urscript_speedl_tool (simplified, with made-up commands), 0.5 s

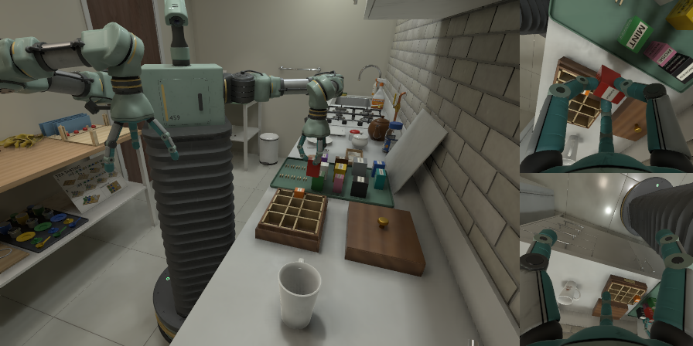R -289 250 603, 0 100 0, 49 0 87, 142, tips 0 -82 146, 71 41 146, -71 41 146. L 195 370 871, 0 100 0, 77 0 64, 27, tips 0 21 146, 19 -11 146, -19 -11 146. Base. Camera 533, 1 44 90, 100 -1 0

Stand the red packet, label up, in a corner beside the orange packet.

right: speedl(in_tool([0.000, -0.001, 0.000, 0.00, 0.00, 0.00]), a=5)
right: rq_move(1)
right: set_thumb([0.000, 0.000, 0.000])
right: set_index([0.000, 0.000, 0.000])
right: set_middle([0.000, 0.000, 0.000])
left: speedl(in_tool([0.032, -0.147, 0.014, 0.01, 0.01, -0.02]), a=5)
left: rq_move(232)
left: set_thumb([0.000, 0.000, 0.000])
left: set_index([0.001, 0.002, 0.000])
left: set_middle([0.000, 0.002, -0.002])
set_base([0.000, 0.000, 0.000])
